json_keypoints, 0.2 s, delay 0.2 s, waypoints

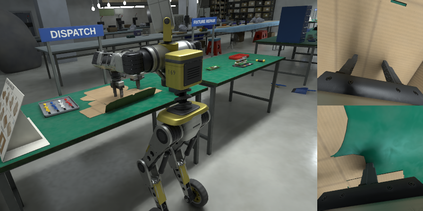R 581 -193 12, 0 -4 -100, 2 -100 4, 0. L 530 29 15, 0 0 -100, -100 -3 0, 70. Base. Camera -733 777 552, 68 -61 -40, -68 -73 -4
{"right": {"points": [581.0, -189.1, 132.3, 581.2, -183.4, 12.0, 581.6, -203.4, 12.7]}, "left": {"points": [530.0, 29.8, 134.9, 485.2, 28.0, 14.8, 575.1, 30.9, 14.9]}, "base": [0.0, 0.0, 0.000]}

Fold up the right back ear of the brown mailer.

{"right": {"points": [581.6, -177.9, 155.3, 581.7, -170.5, 35.1, 582.2, -190.7, 35.6]}, "left": {"points": [528.1, 29.6, 123.9, 483.3, 27.6, 3.8, 573.5, 30.9, 3.9]}, "base": [-0.1, 0.1, 0.000]}
